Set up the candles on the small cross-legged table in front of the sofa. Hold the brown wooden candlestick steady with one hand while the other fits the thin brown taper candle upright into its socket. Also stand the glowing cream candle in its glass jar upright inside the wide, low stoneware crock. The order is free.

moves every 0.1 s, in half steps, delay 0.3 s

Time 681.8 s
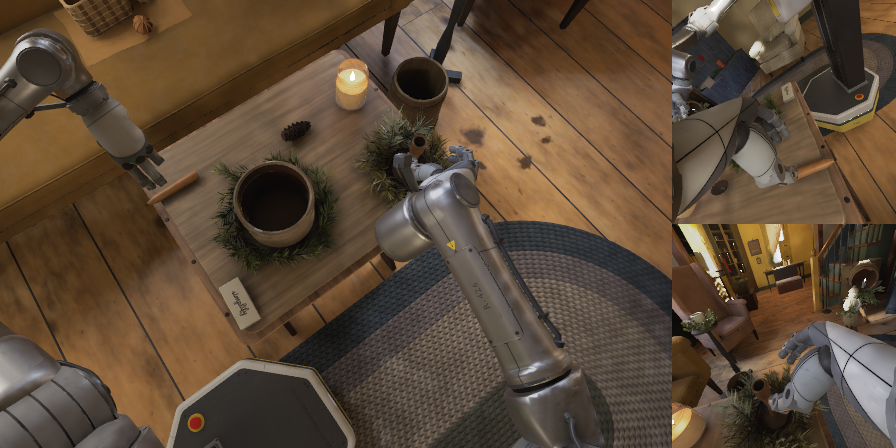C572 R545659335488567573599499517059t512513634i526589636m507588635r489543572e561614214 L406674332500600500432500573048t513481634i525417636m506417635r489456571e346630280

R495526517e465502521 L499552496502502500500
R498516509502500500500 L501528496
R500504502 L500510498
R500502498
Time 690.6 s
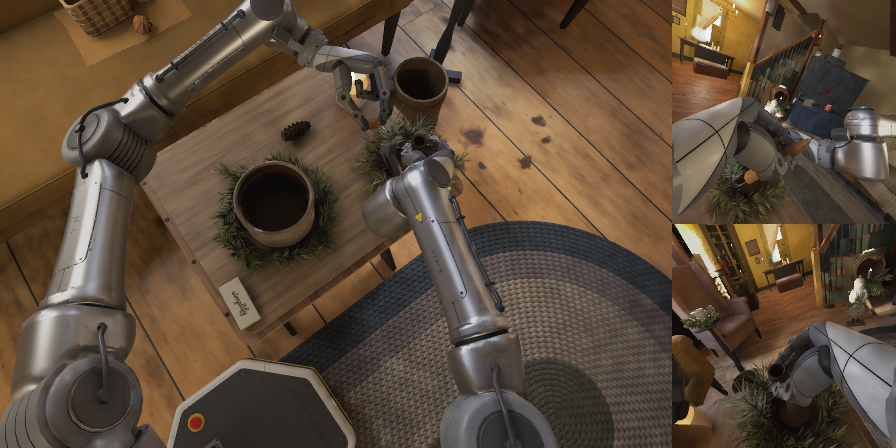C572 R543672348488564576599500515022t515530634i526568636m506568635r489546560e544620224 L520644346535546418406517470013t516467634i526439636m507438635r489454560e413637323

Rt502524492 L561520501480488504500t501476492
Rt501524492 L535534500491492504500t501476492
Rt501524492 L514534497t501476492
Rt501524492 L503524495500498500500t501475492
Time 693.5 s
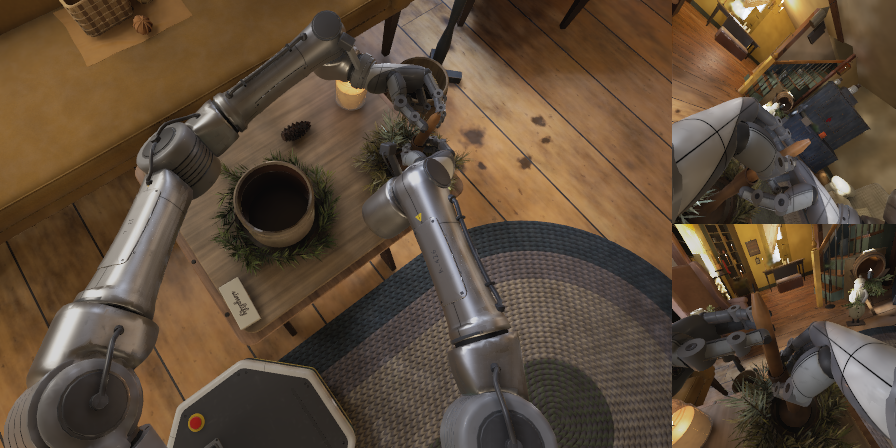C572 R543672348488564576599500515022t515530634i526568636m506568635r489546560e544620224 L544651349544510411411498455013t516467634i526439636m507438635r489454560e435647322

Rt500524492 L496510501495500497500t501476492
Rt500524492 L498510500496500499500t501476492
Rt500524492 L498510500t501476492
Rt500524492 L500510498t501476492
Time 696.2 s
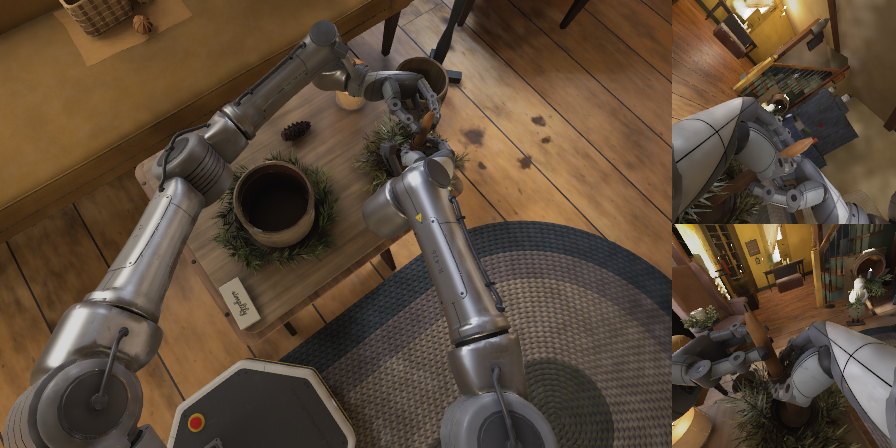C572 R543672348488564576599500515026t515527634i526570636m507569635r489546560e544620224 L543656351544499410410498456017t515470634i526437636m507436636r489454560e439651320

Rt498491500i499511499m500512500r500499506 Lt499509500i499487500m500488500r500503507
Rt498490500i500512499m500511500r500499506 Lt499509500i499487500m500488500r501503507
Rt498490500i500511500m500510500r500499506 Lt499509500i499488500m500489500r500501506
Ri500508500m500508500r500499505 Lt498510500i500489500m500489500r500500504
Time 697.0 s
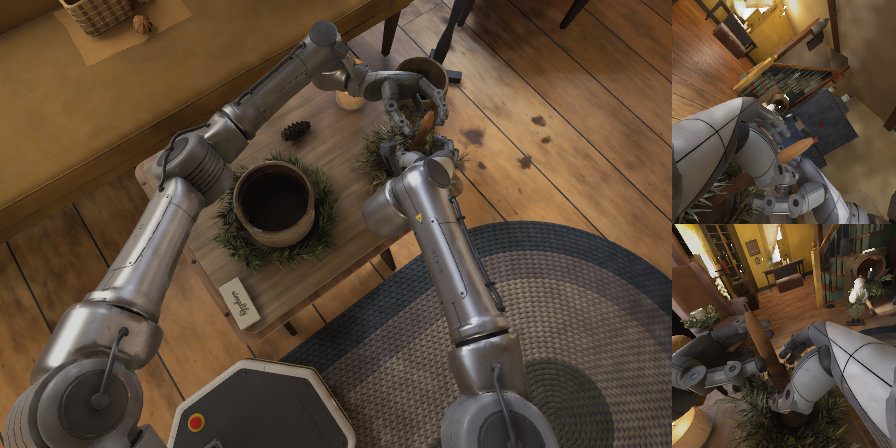C572 R543672348488564576599500515060t512512634i526589635m507589635r489544570e544620224 L543656351544499410410498456054t513486634i525415636m507416635r489457570e439651320

Lt498511500i500489500m500489500
Lt498511499i500489499m500489500
Lt499509499i500493500m500489500
Li500494500m500492500
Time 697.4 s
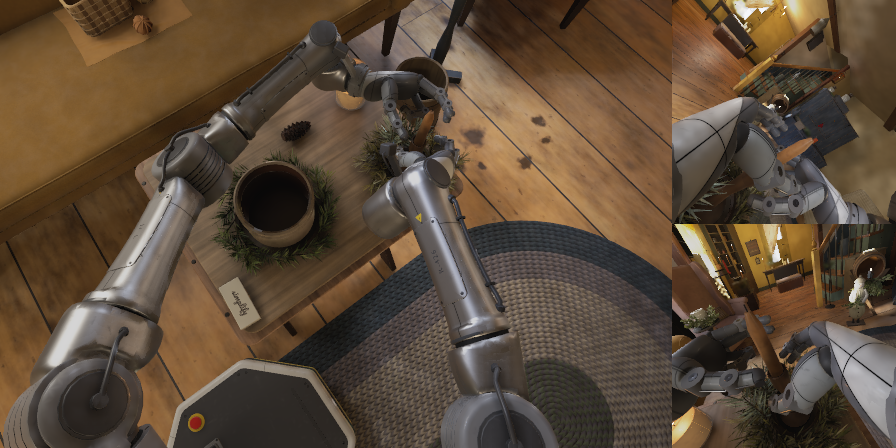C572 R543672348488564576599500515061t512512634i526589635m507590635r489544571e544620224 L543656351544499410410498456082t510500634i526401636m507402635r489457571e439651320

Li500496500
hold
Lt500499501
hold
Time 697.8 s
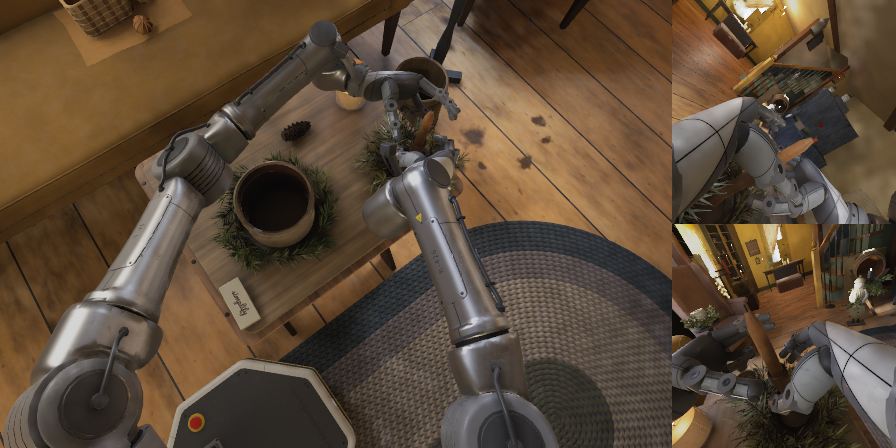C572 R543672348488564576599500515061t512512634i526589635m507590635r489544571e544620224 L543656351544499410410498456104t509510633i526390636m507389636r489457571e439651320

L498500498
R499498496
R500494490 L496496503
R502484479 L489492516
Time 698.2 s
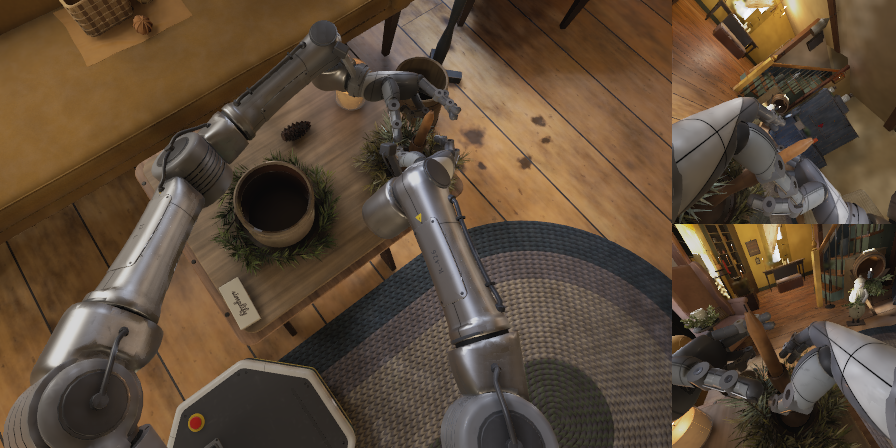C572 R543672348488564576599500515061t512512634i526589635m507590635r489544571e544620224 L542656352544499410410498456104t509509633i526389635m507389636r489457571e439651320

R506470466 L482490532504500501500
R509452449 L472490548513500504500
R510442433 L469494553523500506500
R511440420 L473500540530500509500
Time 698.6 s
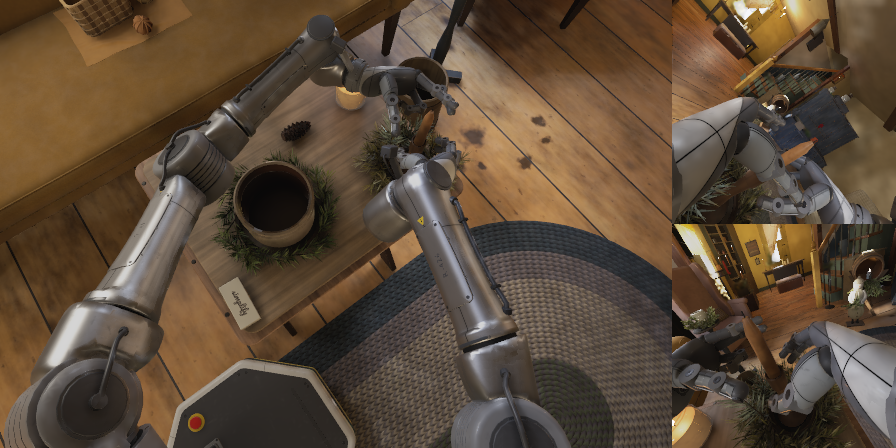C572 R543670345488564576599500515061t512512634i525589635m507590635r489544571e547618223 L541655355544500410410498456104t509509633i526389635m507389636r489457571e440649320

R514442412 L478506524536502509500
R515444410 L481510518538502509500
R515450410 L483512516536502509500
R514454414 L481510518536502509500
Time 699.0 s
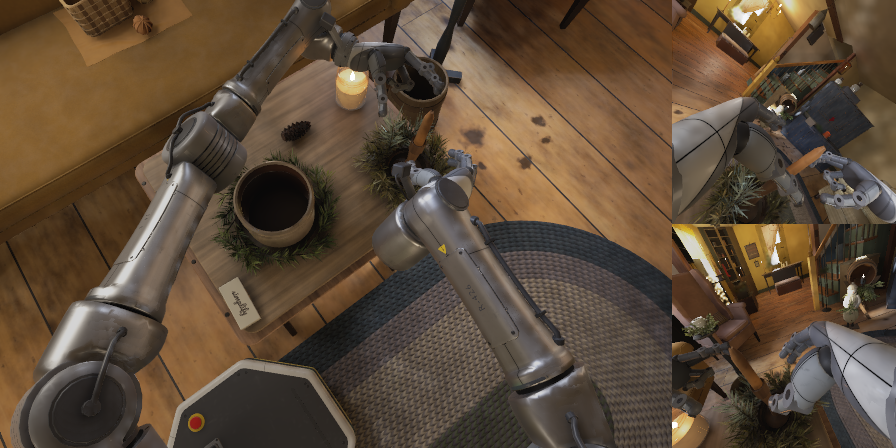C572 R546657330489564576599500515061t512512634i525589635m507590635r489544571e561609214 L535655365544518412410501455104t509509633i526389635m507389636r489457571e447640323

R513460426 L481510518538504509500
R508472446 L481508518536504509500
R506482466 L481508518537504511500
R503492483 L479508520537506511500
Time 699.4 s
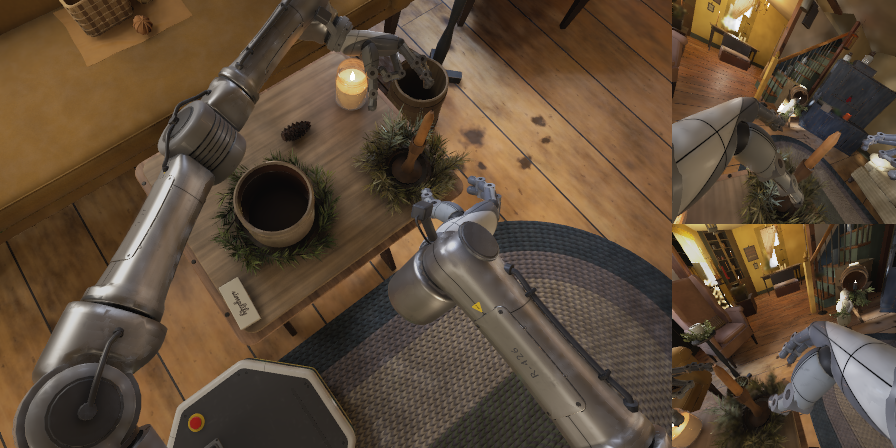C572 R549646312489564576599500515061t512512634i525589635m507590635r489544571e574599200 L531659371540544420409508458104t509509633i526389635m507389636r489457571e448634324

L478508523536506509500
L478506523536506509500e495474505
L477506521537508511500
L478504523535508512500
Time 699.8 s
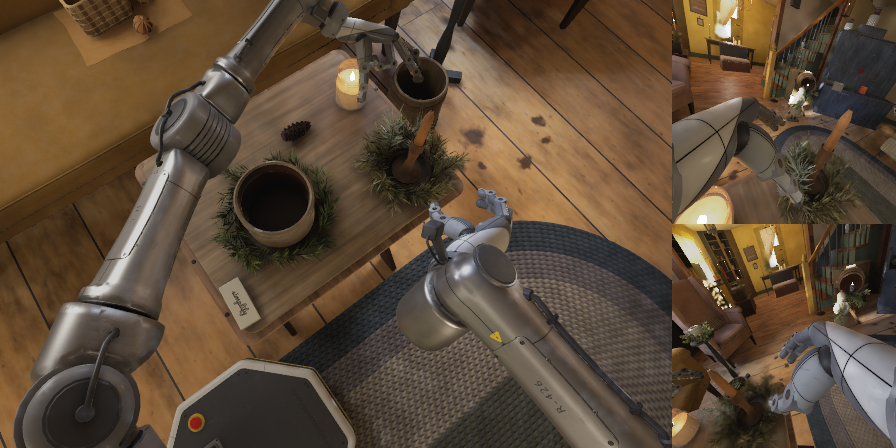C572 R550643306488564576599500515061t512512634i525589635m507590635r489544571e578595194 L526662377532569436407511466104t509509633i526389635m507389636r489457571e446630325

L476504523535508512500
L476502523535508512500
L474500525535508512500
L474500525535510514500
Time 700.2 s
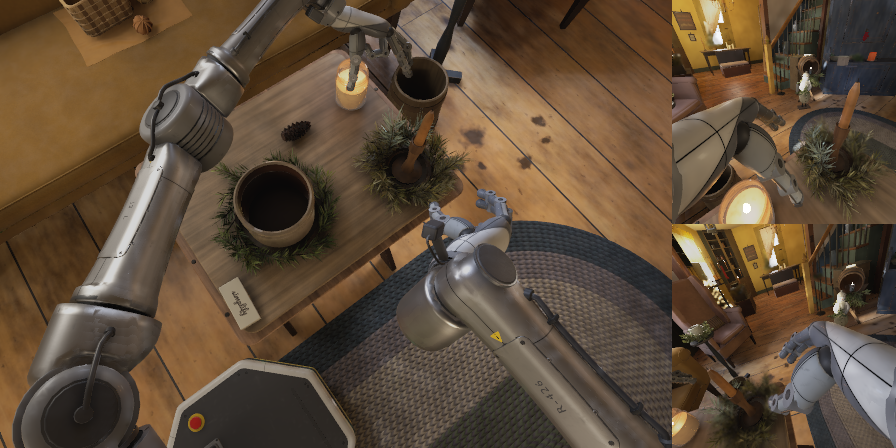C572 R550643306488564576599500515061t512512634i525589635m507590635r489544571e578595194 L522664383524584452404511473104t509509633i526389635m507389636r489457571e444627326

L476500525533510514500
L476498525533510514500
L474502525533510514500
L476514523531510512500
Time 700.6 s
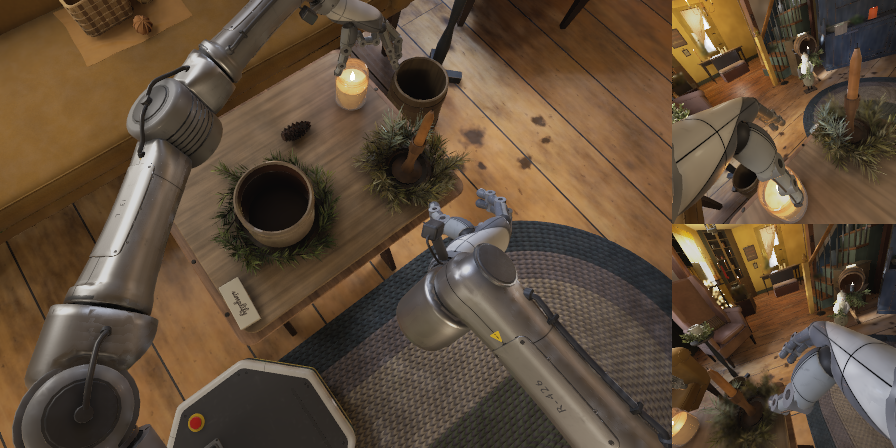C572 R550643306488564576599500515061t512512634i525589635m507590635r489544571e578595194 L516665391512596475402508483104t509509633i526389635m507389636r489457571e440625326

L481528518524508510500
L489536508513504506500
L496530499504502501500
L499518496
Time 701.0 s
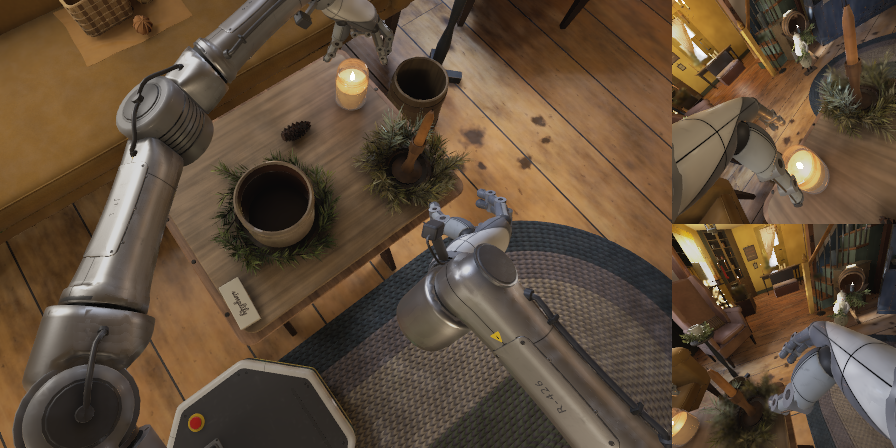C572 R550643306488564576599500515061t512512634i525589635m507590635r489544571e578595194 L510668398501600498400501492104t509509633i526389635m507389636r489457571e437625327

hold
hold
L499498496
hold
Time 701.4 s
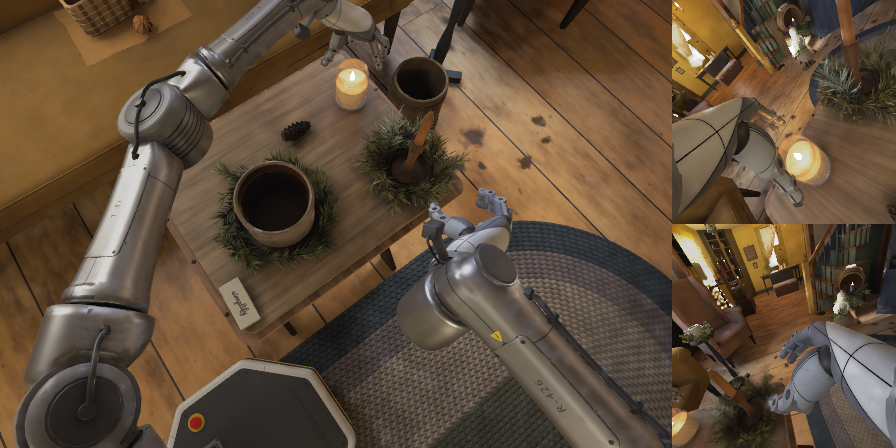C572 R550643306488564576599500515061t512512634i525589635m507590635r489544571e578595194 L509672399500600500400500493104t509509633i526389635m507389636r489457571e436627327

L499502496
L499510496
L501520496
L501528496
L499528496
L497524496
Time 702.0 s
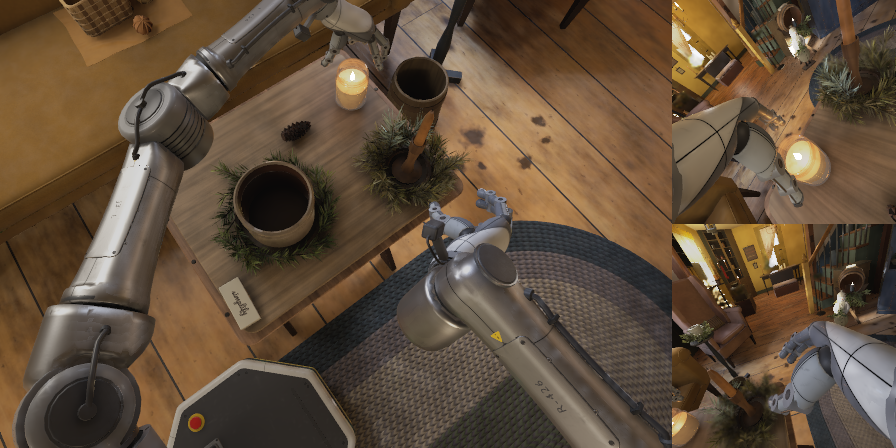C572 R550643306488564576599500515061t512512634i525589635m507590635r489544571e578595194 L509673399500600500400500493104t509509633i526389635m507389636r489457571e437628326

L499518494
hold
L499500496
hold
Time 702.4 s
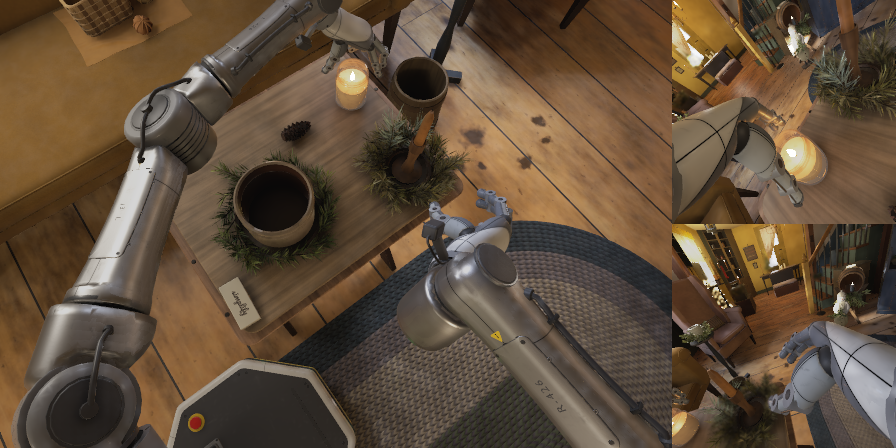C572 R550643306488564576599500515061t512512634i525589635m507590635r489544571e578595194 L510679399500600500400500493104t509509633i526389635m507389636r489457571e437630326

hold
L499500496
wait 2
L499500494
Le504488501
L499498496
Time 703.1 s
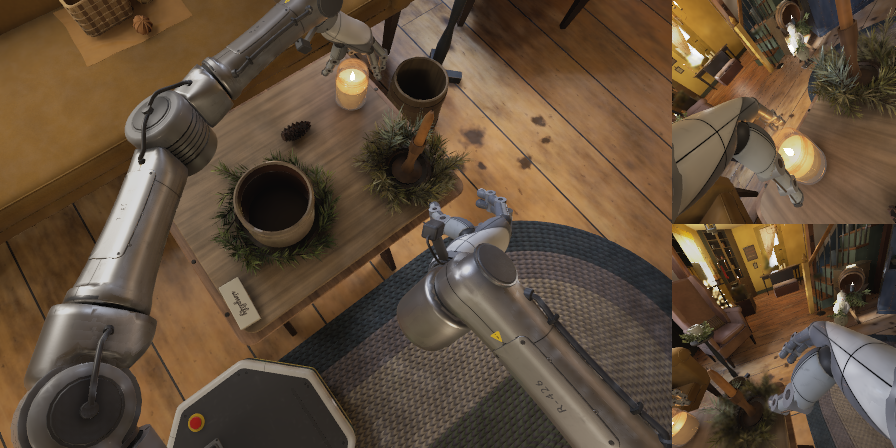C572 R550643306488564576599500515061t512512634i525589635m507590635r489544571e578595194 L510680399500600500400500493104t509509633i526389635m507389636r489457571e437631326

hold
hold
Lt500497501i500503500m500504500
Li500503500
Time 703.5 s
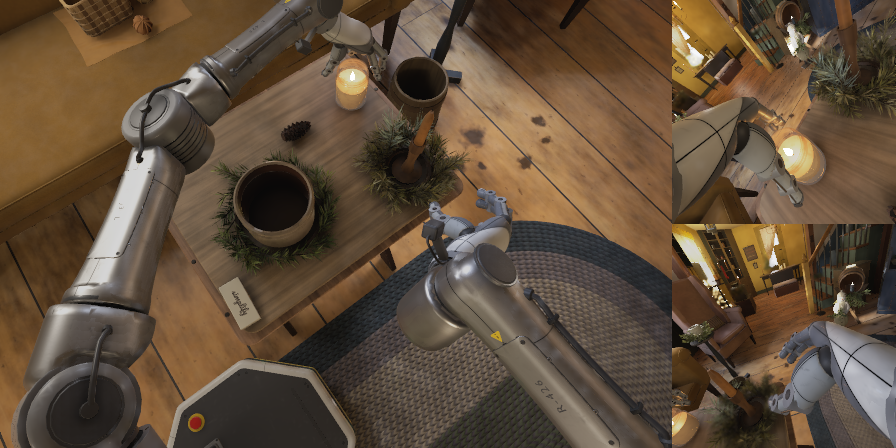C572 R550643306488564576599500515061t512512634i525589635m507590635r489544571e578595194 L510680398500600500400500493104t509509633i526389635m507389636r489457571e436630326

Li500502500m500504500
Lt500498500m500505500
hold
Lt500503499i500493498m500505500
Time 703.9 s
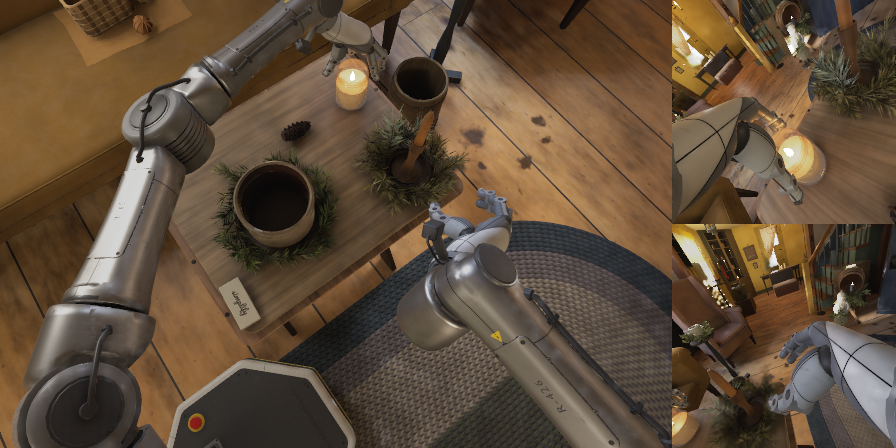C572 R550643306488564576599500515061t512512634i525589635m507590635r489544571e578595194 L510680398500600500400500493097t509507634i525396637m507392636r489457571e436630326

Lt499505499i500491498m500505500
Lm500505500
Lm500505500
Lm500505500
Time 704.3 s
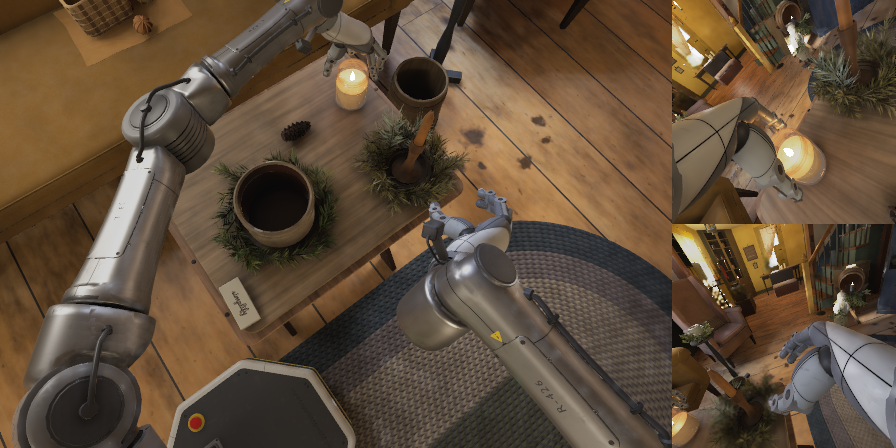C572 R550643306488564576599500515061t512512634i525589635m507590635r489544571e578595194 L510680398500600500400500493096t509508633i525393637m507398635r489457571e436630326

Lm500505500
Lm500505500
Lm500505500
Lm500505500
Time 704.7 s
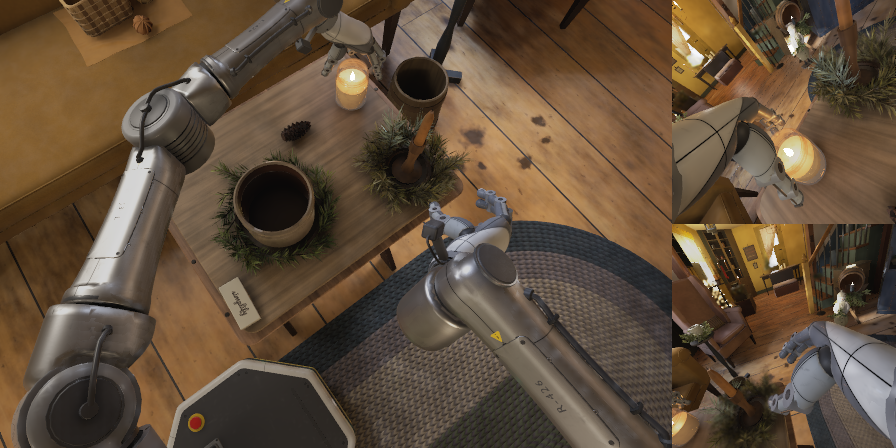C572 R550643306488564576599500515061t512512634i525589635m507590635r489544571e578595194 L510680398500600500400500493097t509509633i525388635m507404635r489457571e436630326

Lm500501500
Lt500491502i500506501m500503499r500500499
Lt500477504i500512503m500509498r500500497
Lt501463503i499518504m500516497
Lt501462500i499518503m499518496r500500497
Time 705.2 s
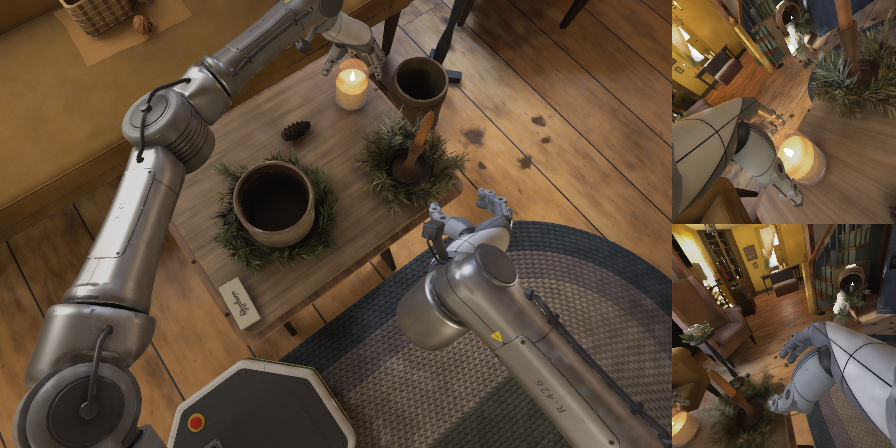C572 R550643306488564576599500515061t512512634i525589635m507590635r489544571e578595194 L510680398500600500400500493095t509509633i525388635m507408636r489457571e436630326

Lt500472497i499514501m499516496r500500497
Lt499475496m499519495r500500497
Lt499476497m500520495r500500497
Lt499475496i500504499m500521495r500499497
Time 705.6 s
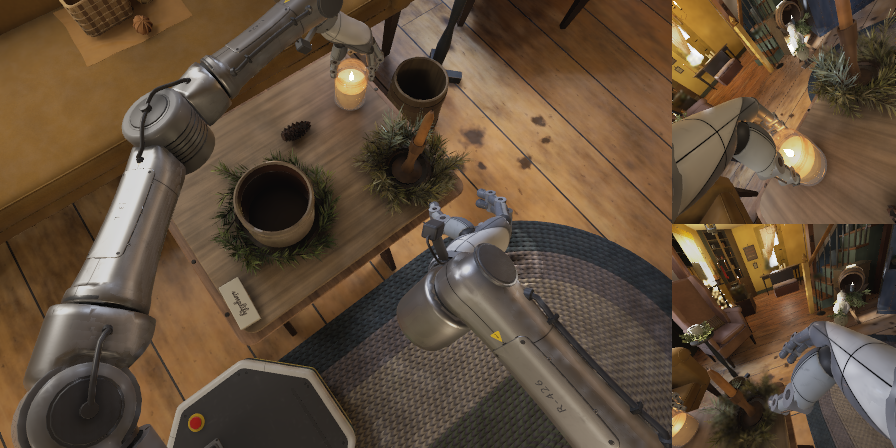C572 R550643306488564576599500515061t512512634i525589635m507590635r489544571e578595194 L509680398500600500400500493060t512487637i524410639m506411635r489457567e436630326

Lt499474496m500521495r500499497
Lt499474496r500499497
Lt499473495i500504499m500523494r500499498
Lt499473495r500499498
Lt499472495i500505499m500524494r500498499
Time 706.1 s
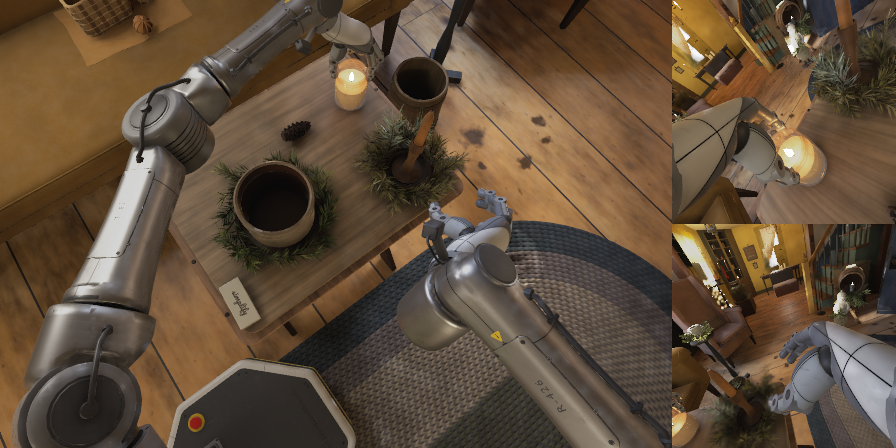C572 R550643306488564576599500515061t512512634i525589635m507590635r489544571e578595194 L510680398500600500400500493060t512487636i524411638m506412635r489456563e436630326

Lt499470494i500507499m499526494
L497494496t499469493i500508498m499526493
Lt500467493m499527493
Lt500467493
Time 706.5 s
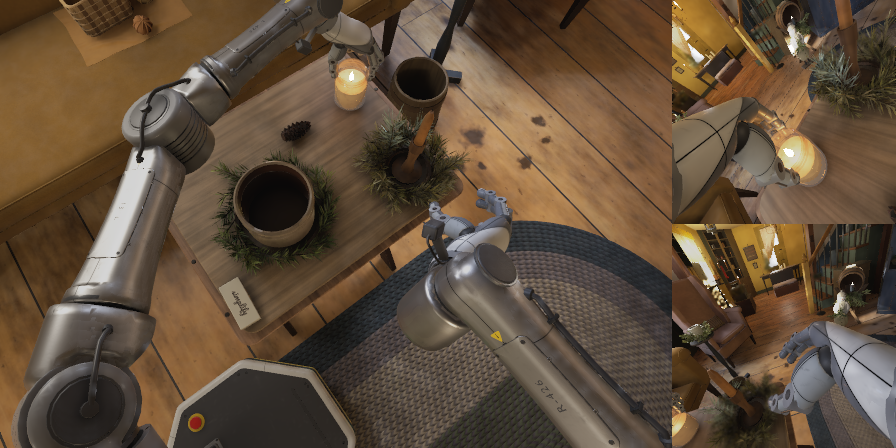C572 R550643306488564576599500515061t512512634i525589635m507590635r489544571e578595194 L510680398500600500400500493059t512488635i525412637m507413635r489454561e436630326

Lt500466494
Lt500466494
L499490494t500466494
L499474494t499466493
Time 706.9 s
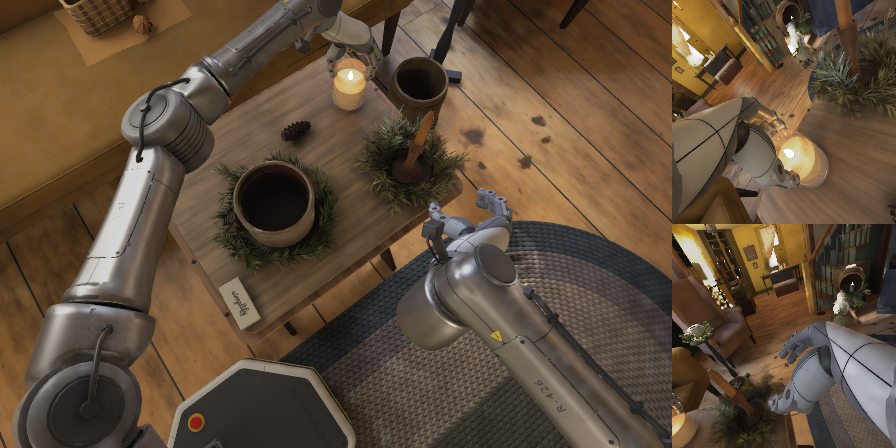C572 R550643306488564576599500515061t512512634i525589635m507590635r489544571e578595194 L509680399500600500400500493059t512489635i525414636m506414635r489453561e436630326

L499454494t499466494
L496426491t499466494m500526492
L490412478498502498500t499466494
L477414455493506495500t499466494
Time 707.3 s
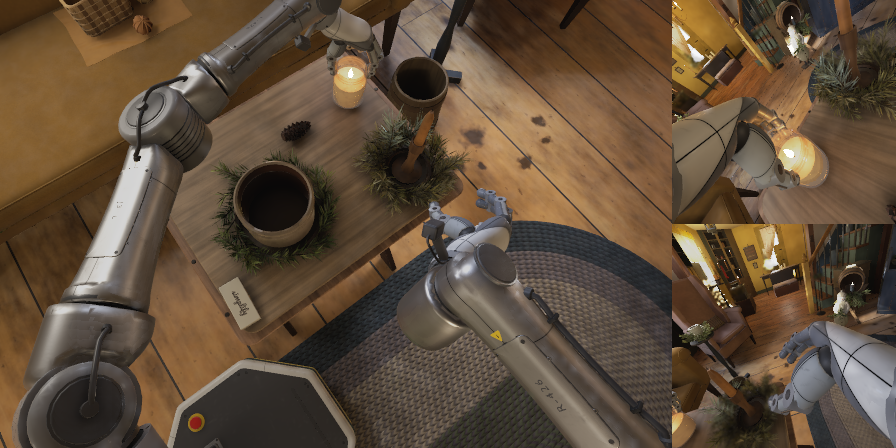C572 R550643306488564576599500515061t512512634i525589635m507590635r489544571e578595194 L509677398500600500400500493059t512489635i525413636m506414635r489453561e435629326

L465428435488508492500t499466494
L457444421488510490500t499466494
L455454413486510492500t499466494i499505500e412474488
L455460411487512494500t499466494
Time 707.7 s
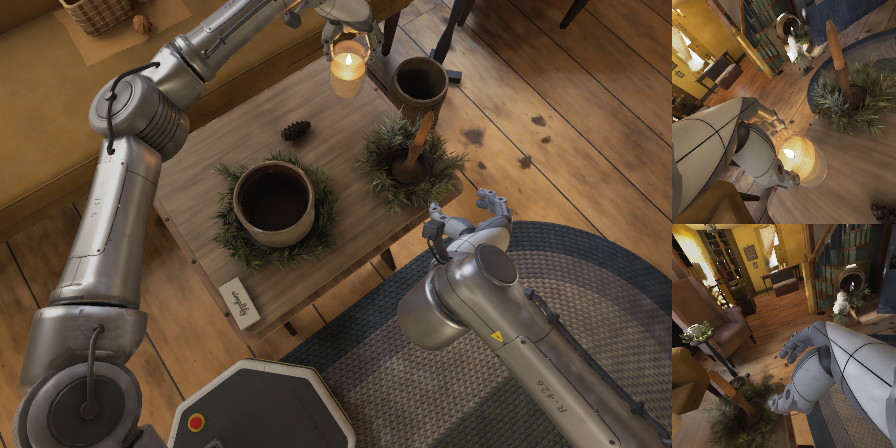C572 R550643306488564576599500515061t512512634i525589635m507590635r489544571e578595194 L506660392502600497400502495059t512489635i525414636m507414635r489453561e428623327

L454464409489514494500t499466494
L454470407489516496500t499466493m499526491
L452474407490516500500t499466493
L454478405491516504500t499466493
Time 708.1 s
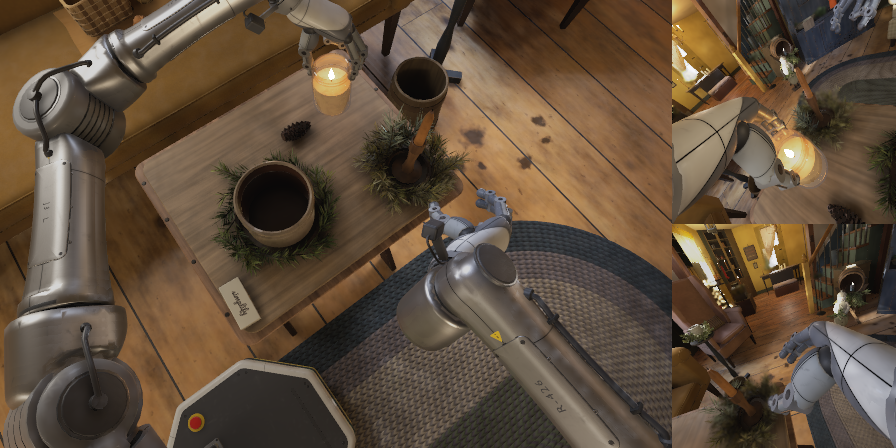C572 R550643306488564576599500515061t512512634i525589635m507590635r489544571e578595194 L496649371508599489400508504059t512489635i525413636m507414635r489453561e402617323

L454482405493518505500t498466493
L453486403494520509500t498466494e458442473
L455490403494522511500t498466494e466436472
L455496403495522515500t498466494
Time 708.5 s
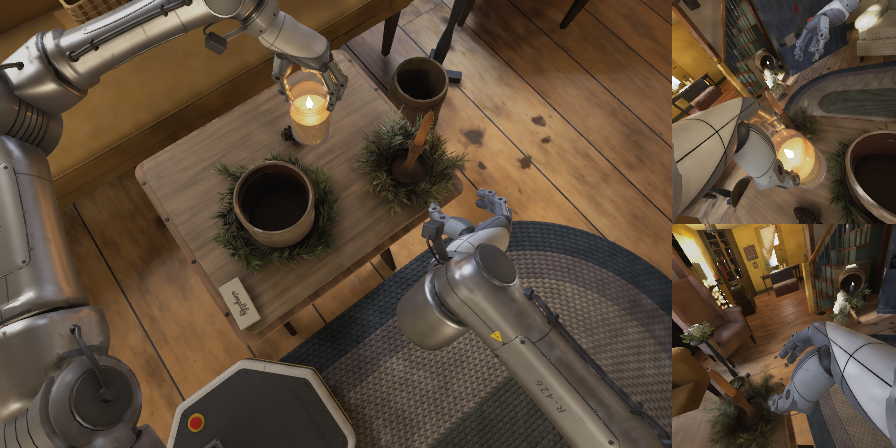C572 R550643306488564576599500515061t512512634i525589635m507590635r489544571e578595194 L487645353505599484401507514059t512489634i524413636m507414635r489453561e391610319

L459502410493522518500t498466494
L467508423488520523500t498466494m500526491
L477514443482516526500t498466494
L490518471477510527500t498466494
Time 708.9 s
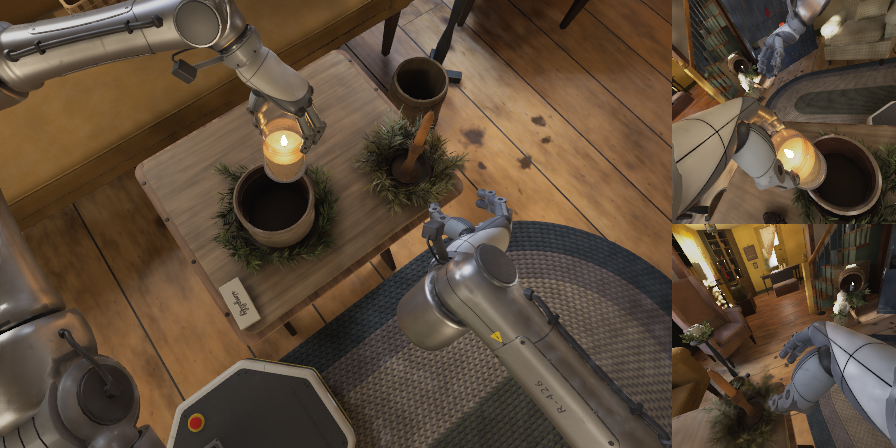C572 R550643306488564576599500515061t512512634i525589635m507590635r489544571e578595194 L477644333493598482405498530059t512489634i524413636m507414635r489453561e382594311

L503520493473506528500t498466494
L509522504470502526500t498466494
L512524508472500526500t498466494
L512526508474500525500t498466494i500505500
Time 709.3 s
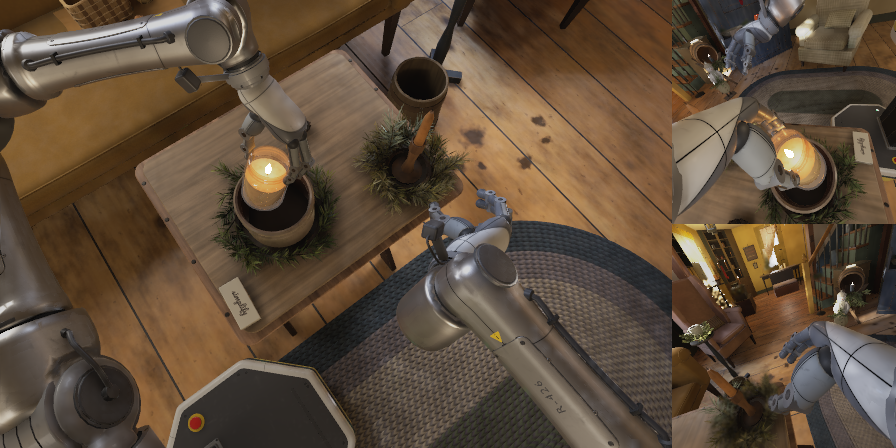C572 R550643306488564576599500515061t512512634i525589635m507590635r489544571e578595194 L473647323473592471409486540059t512489634i525414636m508414635r489453561e384599314

R499500496 L512530508476502523500t498466494
L512536508481502520500t498466494
L509538504487500515500t498466494
L504534501490500510500t498466494
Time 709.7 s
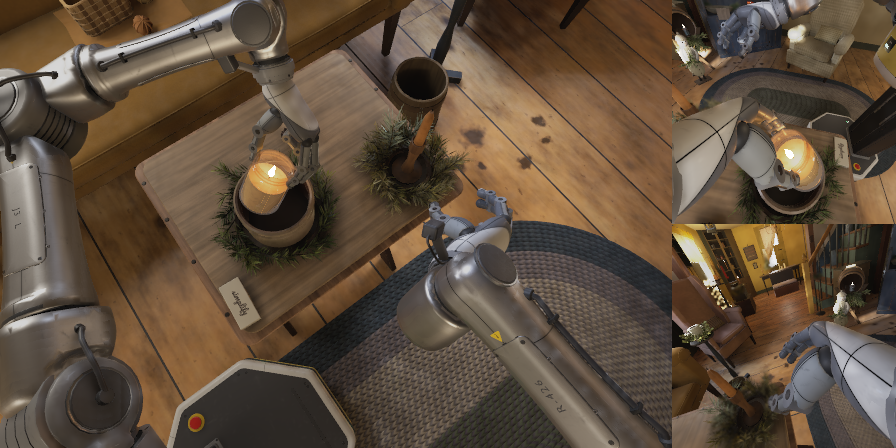C572 R550643306488564576599500515061t512512634i525589635m507590635r489544571e578595194 L474652325457578454413479544059t512489634i525414636m508414635r489453561e396614321

L500528500t498466493
L500514498498500502500t498466493m499526490
Lt498466493
Lt498465494
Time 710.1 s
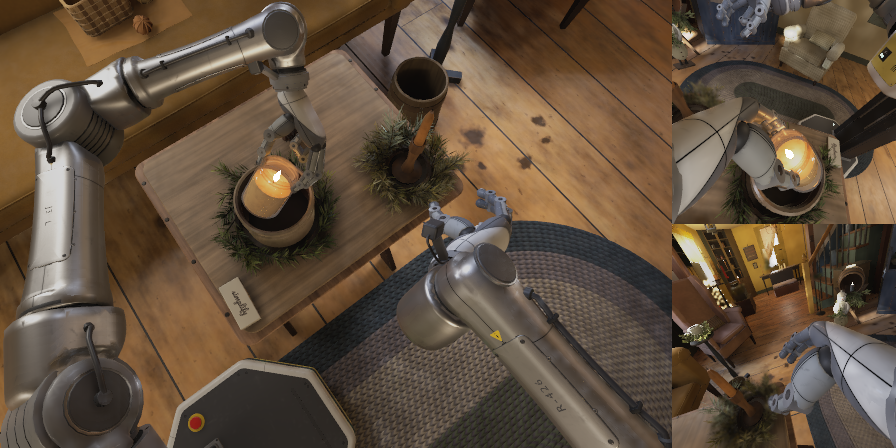C572 R550643306488564576599500515061t512512634i525589635m507590635r489544571e578595194 L476660326450568446415475547059t512489634i525414637m508414635r489453561e405624323

Lt498465494m498526491
Lt498465494
Lt498465494
L502500498t498465494
